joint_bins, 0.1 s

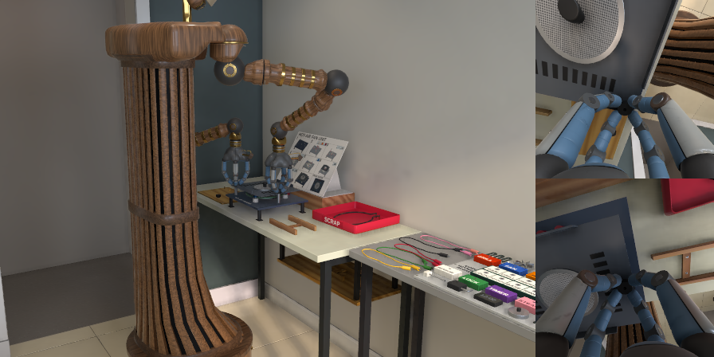R joints 33 87 -132 123 61 -58 -106, 446 -114 136, 0 0 -100, -90 -44 0, 23, tips 0 -21 178, 22 0 178, -1 21 178, -21 0 178. L joints 90 30 -130 133 24 -111 107, 371 138 137, 0 1 -100, -59 -81 -1, 24, tips 0 22 180, 22 0 180, 0 -22 180, -22 0 180. Torso joints 551. Base. Camera -1232 -2184 789, 60 77 -22, 79 -61 0

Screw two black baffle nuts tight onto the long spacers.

134 120 133 128 126 118 163 10 128 128 128 129 128 128 129 129 128 127 128 128 116 138 132 128 136 134 98 10 128 124 126 124 128 125 128 133 125 132 128 125 128 128 128 128
